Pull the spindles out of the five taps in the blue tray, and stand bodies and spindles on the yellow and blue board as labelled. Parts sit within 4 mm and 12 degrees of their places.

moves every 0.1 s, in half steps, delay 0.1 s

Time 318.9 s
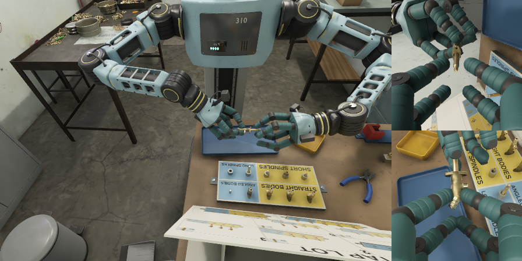C547 R523617356575563479471503404005t519489630i519511630m481505630r481495630e415586405 L538611347403523501523597494014t519515631i519485631m481485631r481515631e641588405

Ri502485493 Lt500495500i500505500m500505500r500495500
Ri502485493
Ri502485493 Lt500495500i500505500
Rt499509496i502485493 Lt500495500i500505500m500505500r500495500
Ri502485493 Lt500495500i500505500m500505500r500495500
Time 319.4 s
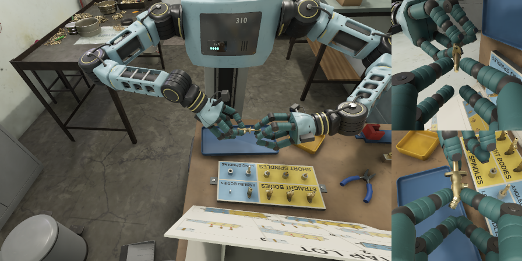C547 R523617356575563479471503404005t519489630i519511630m481505630r481495630e415586405 L538611347403523501523597494005t519510631i519489631m481490631r481511631e641588405

Ri502485493 Lt500499500i500501500m500505500r500495500
Ri502486493 Lt500498499i500503498m500501499r500499499
Ri502486493 Lt500495497i500509496m500506497r500494497
Ri502485493 Lt500491496i500514493m500511494r500489494
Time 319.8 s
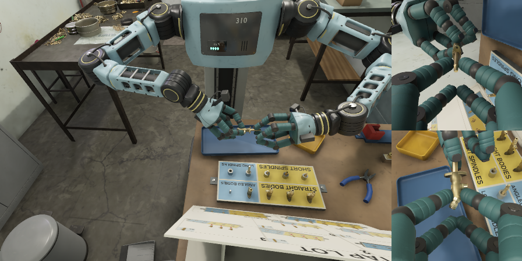C547 R523617356575563479471503404006t518489630i519511630m481505630r481495630e415586405 L538611347403523501523597494003t519509631i519490632m481493631r481507631e641587405

Ri502485493 Lt500490495i500516492m500513493r500487493
Ri502485493 Li500516493m500512494
Ri502486493 Lt500491496i500515493r500488494
Ri502486494
